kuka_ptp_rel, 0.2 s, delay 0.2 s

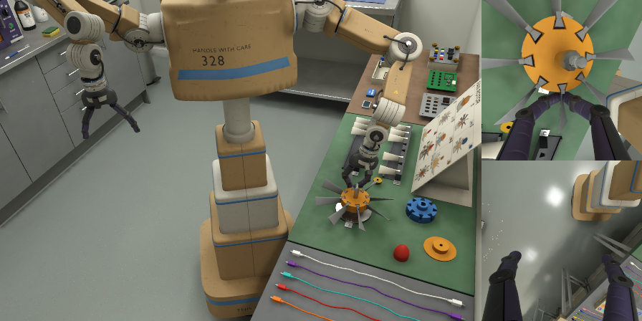R joints -15 131 20 133 -61 28 63, 272 -385 1167, 0 0 -100, 0 100 0, 126, tips 0 -74 146, 0 74 147. L joints 58 58 -96 91 -51 -4 -161, 298 357 844, -4 -22 -97, -15 -96 23, 0, tips 0 8 146, 0 -9 146. Torso joints 640. Base. Camera 1265 -62 1809, -77 4 -63, 11 99 -8

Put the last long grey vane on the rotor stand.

R: PTP_REL {A1 0.05, A2 -0.02, A3 -0.01, A4 0.05, A5 -0.02, A6 0.00, A7 0.02}
L: GRIP(10.8)
L: SET_thumb({thumb_x 0.0, thumb_y 3.2, thumb_z 0.9})
L: SET_index({index_x 0.0, index_y -1.0, index_z 0.2})
